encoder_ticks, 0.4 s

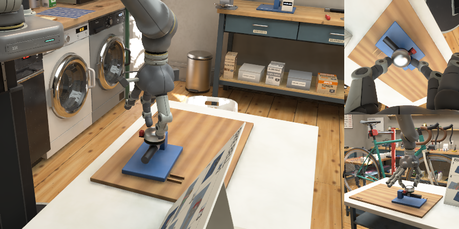R joints 10 43 22 100 -36 48 -141, 619 69 989, 0 0 -100, -89 46 0, 49, tips 0 -38 176, 30 123 158, 0 35 178, -30 122 160. Torso joints 890. Camera 1243 -713 1478, -53 74 -42, 80 60 4
2159,2536,2300,3184,1643,2598,443,49,0,-38,176,30,123,158,0,35,178,-30,122,160,890

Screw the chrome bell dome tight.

2131,2535,2262,3180,1686,2592,600,29,0,-33,176,30,124,157,0,28,177,-30,124,157,890
